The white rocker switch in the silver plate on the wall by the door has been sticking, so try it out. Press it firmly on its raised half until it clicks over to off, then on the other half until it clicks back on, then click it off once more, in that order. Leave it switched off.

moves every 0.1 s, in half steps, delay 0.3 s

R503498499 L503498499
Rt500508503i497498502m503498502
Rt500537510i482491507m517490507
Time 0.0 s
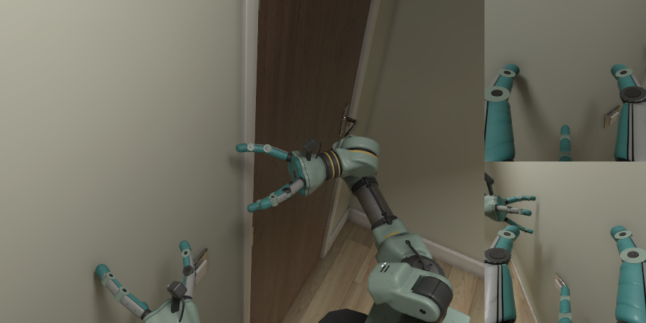C542 R507665414405507470474535590142t500418647i571541647m429541647e576708481 L460667362449507586581470551142t500582647i571459647m429459647e465702259

Rt500569507i462482510m536479510
Rt500591489i451476507m547472507
Rt500578476i457479502m542475502
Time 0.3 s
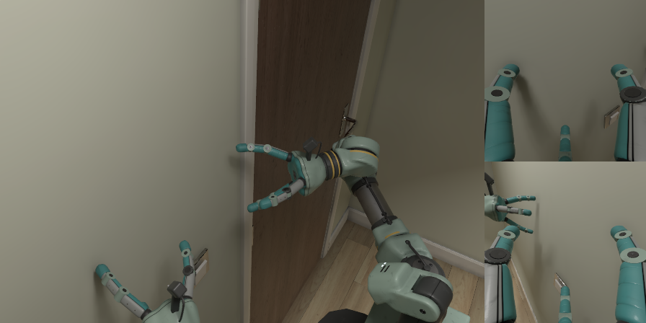C542 R507665414405507470474535590142t500420647i570541647m430541647e576708481 L460667362449507586581470551142t500582647i571459647m429459647e465702259

Rt500546478m526484499
Ri494497500m506496500
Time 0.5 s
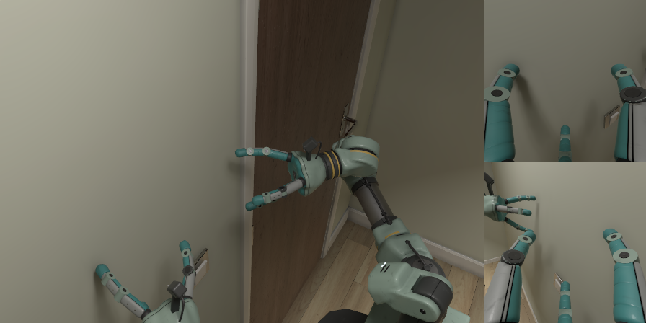C542 R507665414405507470475535590102t500453657i556534653m444533653e576708481 L460667362449507586581470551142t500582647i571459647m429459647e465702259

Rt500505496i498499499m502499499
Rt500495503i496496492m505498491
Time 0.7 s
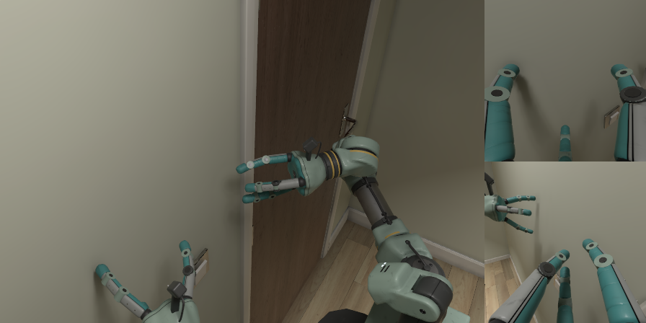C542 R507665414405507470474535590034t500512645i526519657m472515657e576708481 L460667362449507586581470551142t500582647i571459647m429459647e465702259

Rt500480512i491491474m507497474
Rt500474512i500495459m501500458
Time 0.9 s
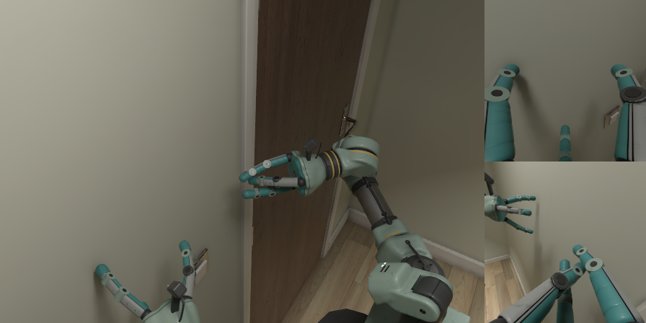C542 R507665414405507470475535590031t500529634i516514656m482510656e576708481 L460667362449507586581470551142t500582647i571459647m429459647e465702259

Ri506500464m495503463
Rt500484507i505505474
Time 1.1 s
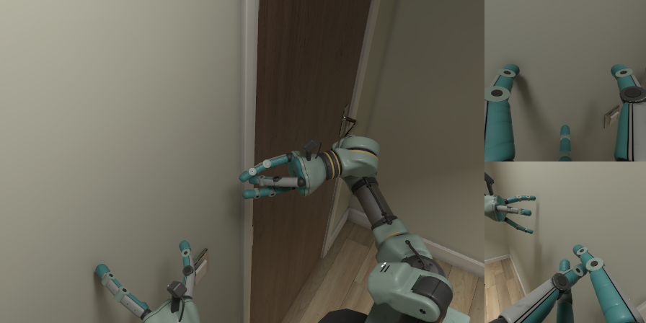C542 R507665414405507470475535590028t500529634i514513654m484509654e576708481 L460667362449507586581470551142t500582647i571459647m429459647e465702259

Rt500490504i502503490
Rt500495502i503502497m498502496
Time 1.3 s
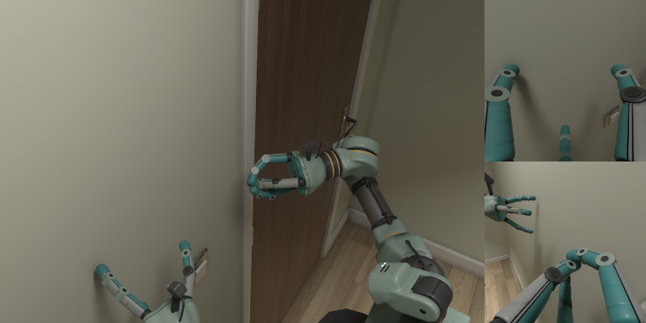C542 R507665414405507470475535590014t500520638i511504635m488505634e576708481 L460667362449507586581470551142t500582647i571459647m429459647e465702259

Ri502501498m499501498
R502506497506500499500
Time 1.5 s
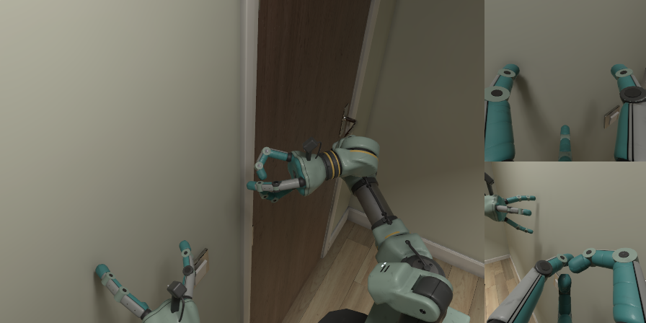C542 R507665414405507470475535590009t500505645i514507613m485508612e576708481 L460667362449507586581470551142t500582647i571459647m429459647e465702259

R498520492512498496500
R495540485524496492500
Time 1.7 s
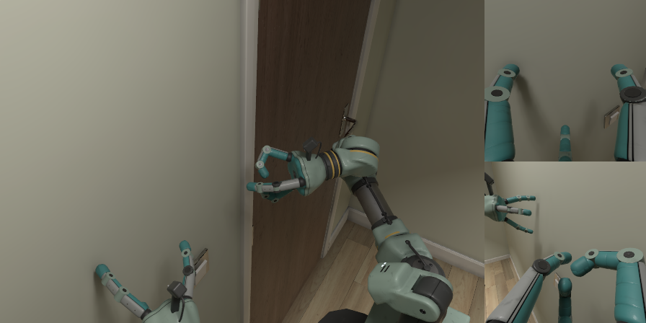C542 R507665414405507470475535590009t500502646i516509611m484509609e576708481 L460667362449507586581470551142t500582647i571459647m429459647e465702259

R491558480537494488500
R486572477545494486500
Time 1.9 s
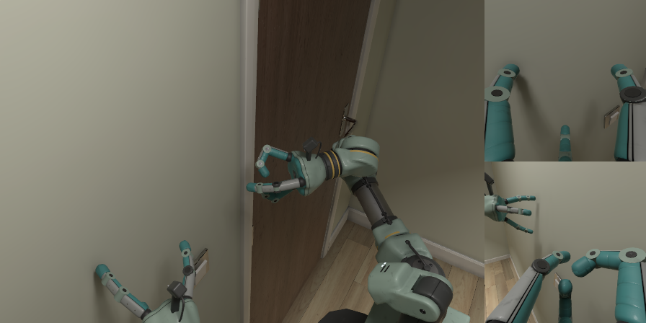C542 R507665414405507470475535590010t500501647i517509609m484509608e576708481 L460667362449507586581470551142t500582647i571459647m429459647e465702259

R485580476549494484500
R480582475550494482500
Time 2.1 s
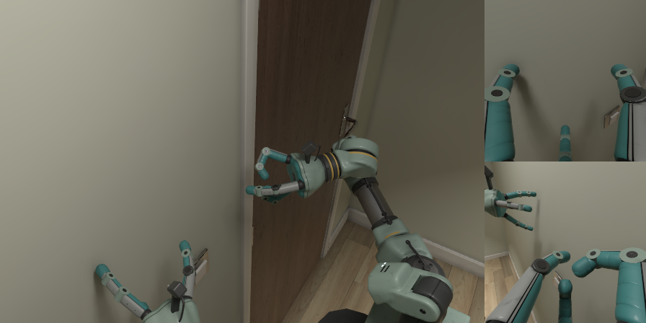C542 R507668413405510470474531591010t500500647i517509609m484509608e576708481 L460667362449507586581470551142t500582647i571459647m429459647e465702259

R480582475550494482500
R478580476551494483500
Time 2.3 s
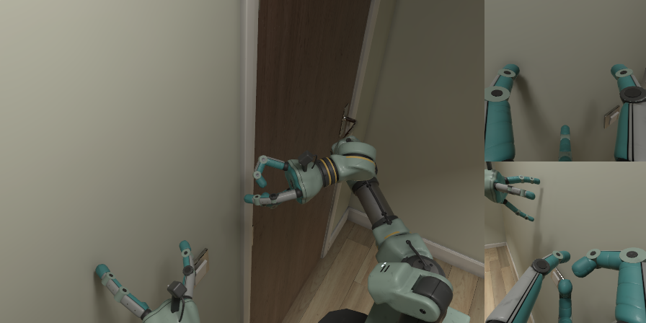C542 R506673411406516470474522594010t500500647i517509609m484509608e576707481 L460667362449507586581470551142t500582647i571459647m429459647e465702259

R478582476551492483500
R476582475551492483500
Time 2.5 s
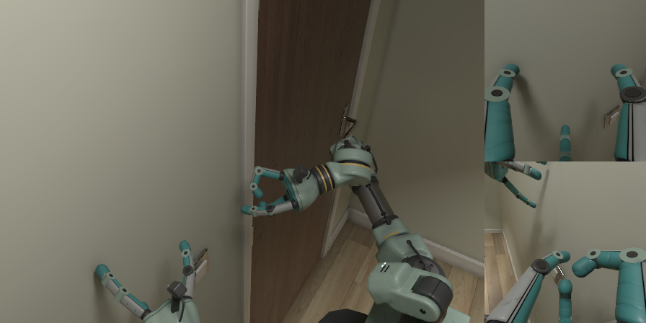C542 R504680410407524471473511596010t500500647i517509609m484509608e576706481 L460667362449507586581470551142t500582647i571459647m429459647e465702259

R475582476553492482500
R472584477551494483500
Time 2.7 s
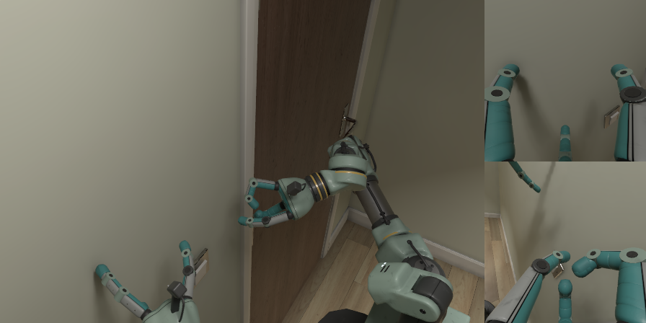C542 R502686408409532474472500596010t500500647i517509608m484509608e574704480 L460667362449507586581470551142t500582647i571459647m429459647e465702259

R472584477550494482500
R469586478550494482500
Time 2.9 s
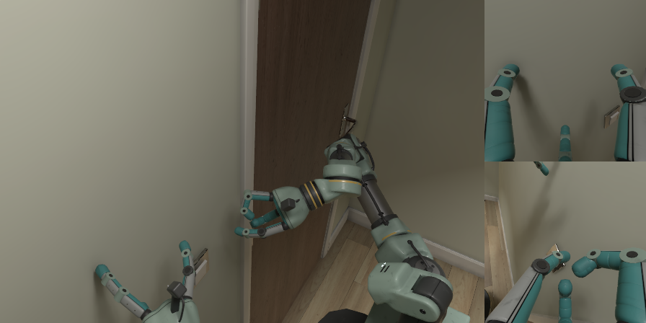C542 R501693406411539476470488595010t500500647i517509608m484509608e572702479 L460667362449507586581470551142t500582647i571459647m429459647e465702259

R468586479550494482500
R466588483551494483500
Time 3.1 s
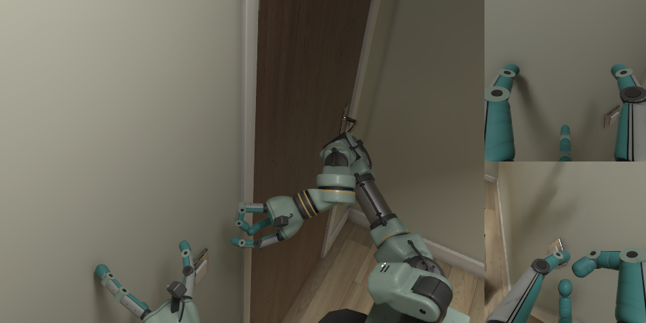C542 R498699405413546480467477592010t500500647i517509608m484509608e569699477 L460667362449507586581470551142t500582647i571459647m429459647e465702259

R464588486551494483500
R462582492550494482500
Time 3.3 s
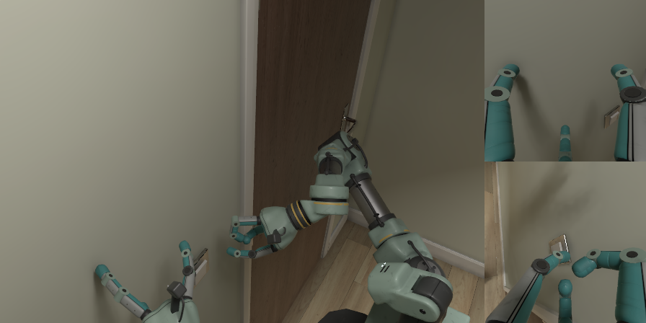C542 R496706403416552485465467588010t500500647i517509608m484509608e566697475 L460667361449507586581470551142t500582647i571459647m429459647e465702259

R461572498546494485500
R460556507537494488500
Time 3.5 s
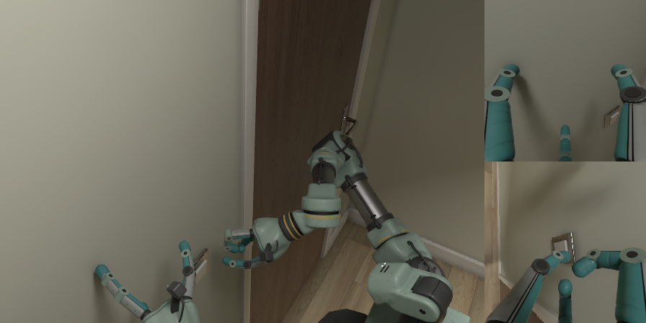C542 R493713402418557491462458582010t500500647i517509608m484509608e561694472 L460667361449507586581470551142t500582647i571459647m429459647e465702259

R462540514526496493500
R472524517515498495500
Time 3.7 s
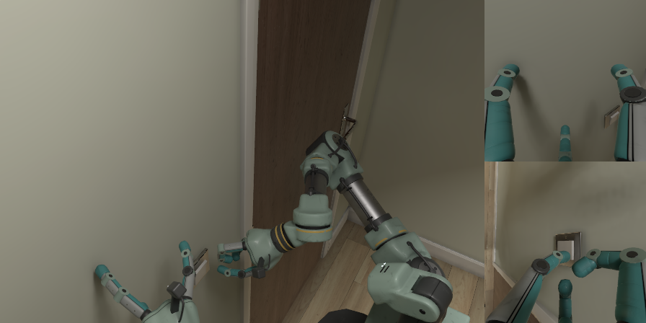C542 R490720401421561498458449575010t500500647i517509608m484509608e557692469 L460667361449507586581470551142t500582647i571459647m429459647e465702259

R484512513
hold
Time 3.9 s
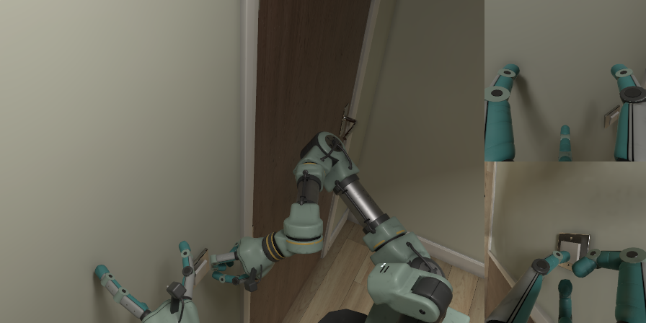C542 R487725401424564503455443568010t500500647i517509608m484509608e553690466 L460667361449507586581470551142t500582647i571459647m429459647e465702259

hold
R503498499
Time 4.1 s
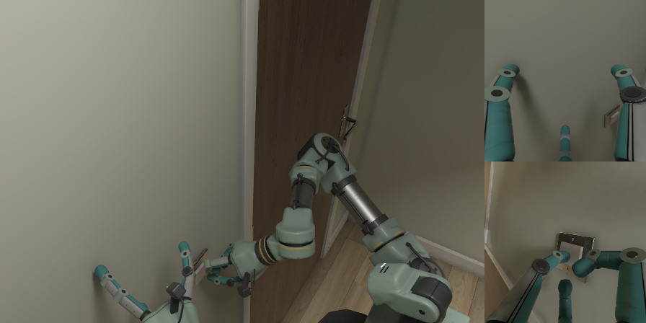C542 R484727403425565506453440565010t500500647i517509608m484509608e552690465 L460667361449507586581469551142t500582647i571459647m429459647e465702259

hold
hold
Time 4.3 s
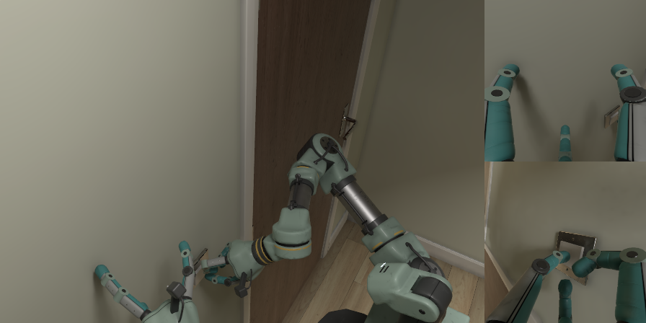C542 R483728404425566507453439564010t500500647i517509608m484509608e552691465 L460667361449507586581470551142t500582647i571459647m429459647e465702259

hold
hold
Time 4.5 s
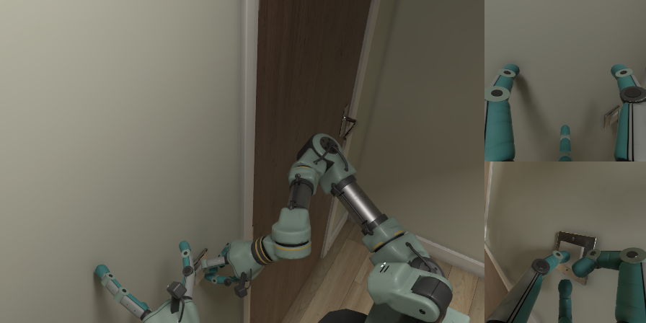C542 R483728403425566507453439564010t500500647i517509608m484509608e552691465 L460667361449507586581470551142t500582647i571459647m429459647e465702259

R506494502
hold
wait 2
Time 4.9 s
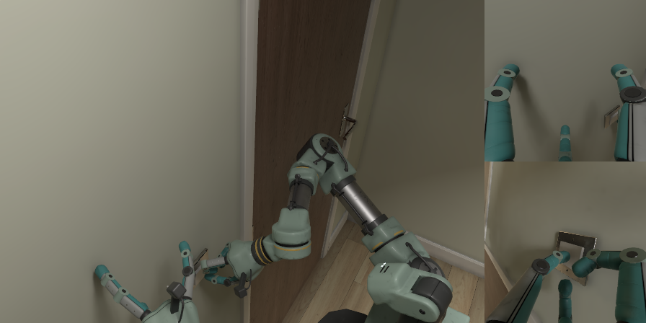C542 R483728403425566507453439564010t500500647i517509608m484509608e551691465 L460667361449507586581470551142t500582647i571459647m429459647e465702259

R504498501
R504498501
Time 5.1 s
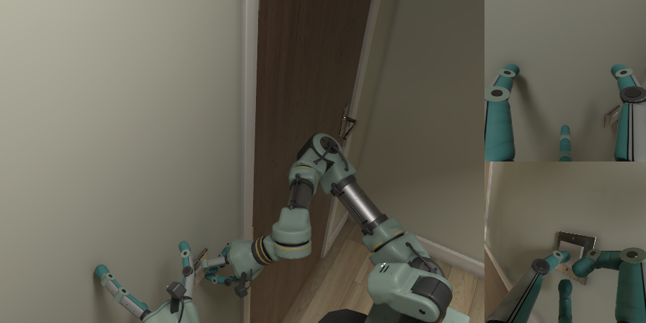C542 R483728403425566507453439564010t500500647i517509608m484509608e552690465 L460667361449507586581470551142t500582647i571459647m429459647e465702259

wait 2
R501498503
R497498505
R490498508
R489498510
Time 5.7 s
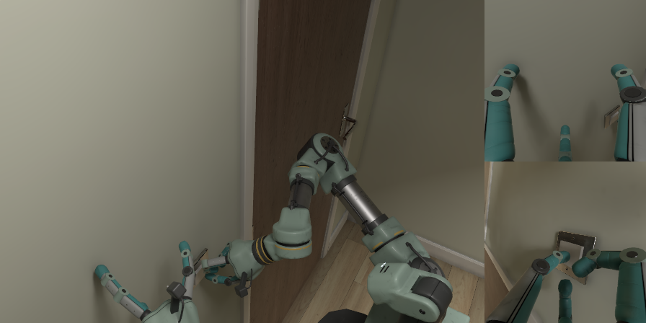C542 R483728403425566507453439564010t500500647i517509608m484509608e552690465 L460667361449507586581470551142t500582647i571459647m429459647e465702259

R489498510e497516505
R489498510
